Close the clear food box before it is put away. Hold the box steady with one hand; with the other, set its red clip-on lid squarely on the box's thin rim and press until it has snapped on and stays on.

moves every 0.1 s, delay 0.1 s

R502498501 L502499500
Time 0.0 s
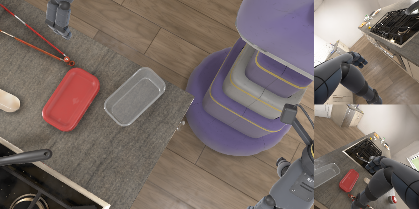C579 R464644325499600500449499414083t517489604i526592607m507592607e498554398 L550651243500600500551500586083t517511604i526408607m507408607e633622238

Lt500502499i500498499m500498499
Lt500508497i500492496m500492496
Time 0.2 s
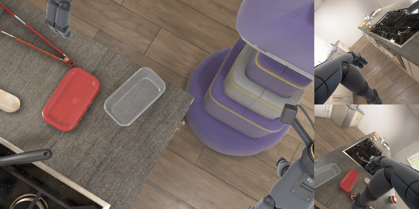C579 R464644326499600500449499414083t517489604i526592607m507592607e498554398 L550651243500600500551500586083t517511604i526408607m507408607e633622238

R502499500 Lt499514492i500485491m500485491
Lt498516489i500484488m500484489
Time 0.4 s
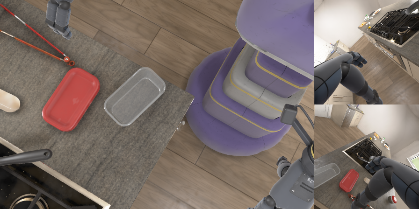C579 R464644326499600500449499414083t517489604i526592607m507592607e499554398 L550651243500600500551500586083t517515603i526403604m507403604e633622237

Lt499513489i500486489m500490492
Li500492493m500492493
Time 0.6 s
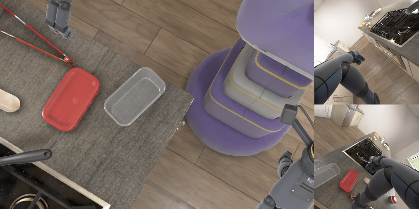C579 R464644325499600500449499414083t517489604i526592607m507592607e498554398 L550652243500600500551500586083t516526596i526393597m507393597e633622237

Lt500503496
Lt501501498
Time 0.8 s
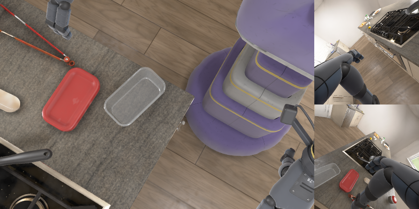C579 R464644325499600500449499414083t517489604i526592607m507592607e498554398 L550651243500600500551500586083t516530591i526388593m507388593e633622237

hold
Rt500498499i500502499m500502499
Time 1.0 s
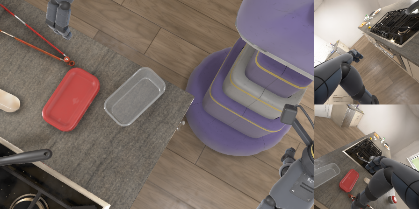C579 R464644325499600500449499414083t517489604i526592607m507592607e498554398 L550651243500600500551500586083t516530590i526387592m507387592e633622237

Rt500492497i500508496m500508496
Rt499486492i500515491m500514491
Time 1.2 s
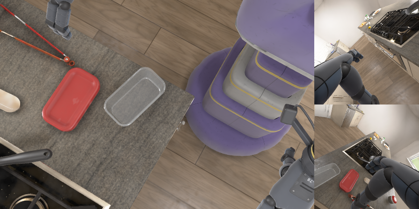C579 R464644325499600500449499414083t517488604i526593606m507593606e498554398 L550651243500600500551500586083t517530590i526387592m507387592e633622237

Rt500484489i500518488m500514491
Rt499487489i500514489m500514489
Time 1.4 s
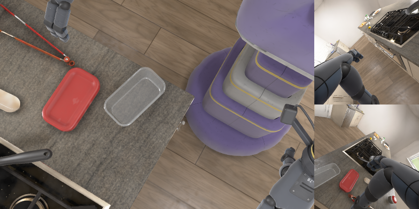C579 R464644325499600500449499414083t516479600i526602601m507602601e498554398 L550651243500600500551500586083t517530590i526387592m507387592e633622237

Ri500508493m500508493
hold
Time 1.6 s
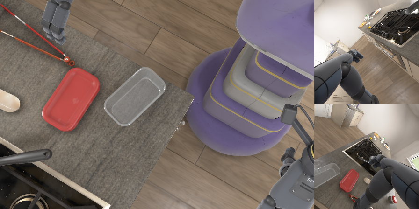C579 R464644325499600500449499414083t516471593i526611594m507611594e498554398 L550651243500600500551500586083t517530590i526387592m507387592e633622237

Rt501499498
hold
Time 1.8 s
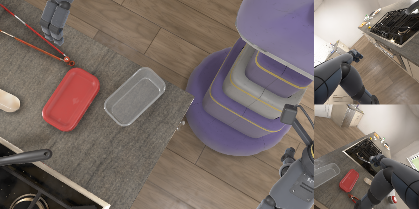C579 R464644325499600500449499414083t516470591i526613592m507613592e498554398 L550651243500600500551500586083t517530590i526387592m507387592e633622237

R502500501e497507503 L501501501e499507502
R502506500e495519511 L501506501e498520504
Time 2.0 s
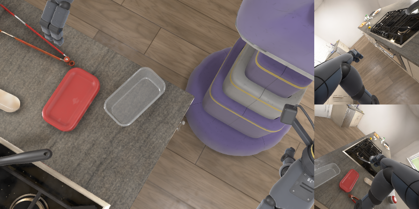C579 R464644325499600500449499414083t517470590i526613592m507613592e498554398 L550651243500600500551500586083t517530590i526387592m507387592e633622237

R502513500e493531514 L502513501e497532505
R501520500e493537513 L502520501e497538506
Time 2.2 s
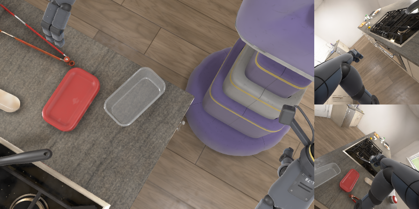C579 R464647325499600500449499414083t517470590i526613592m507613592e497557401 L550654243500600500551500586083t517530590i526387592m507387592e633626238

R502524500e492540511 L502525500e497540506
R502523500e494537509 L501524500e497538506
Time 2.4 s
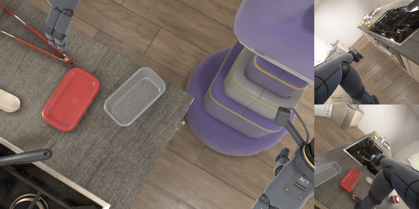C579 R463652325499600500449499414083t517469590i526613592m507613592e496565404 L550659243500600500551500586083t517530590i526387592m507387592e632634240

R502521500e495532506 L501521500e497534505
R502518500e497527504 L502518500e497529503
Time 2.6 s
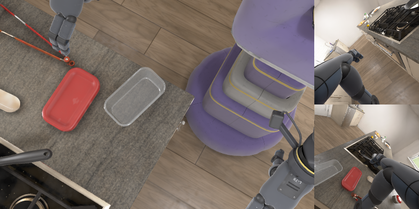C579 R463657325499600500449499414083t517469590i526613592m507613592e495574406 L550665243500600500551500586083t517530590i526387592m507387592e632643241

R502517500e498526503 L502517500e497528502
R502519501e498527503 L502519501e496530503
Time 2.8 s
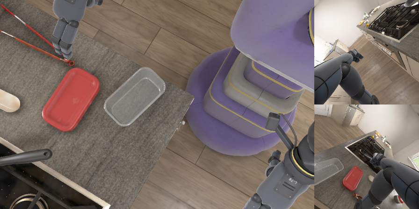C579 R463662325499600500449499414083t517469590i526613592m507613592e494580407 L550669243500600500551500586083t517530590i526387592m507387592e631650242

R502520501e498528503 L501521501e496532504
R502519500e498527502 L501519501e496531504
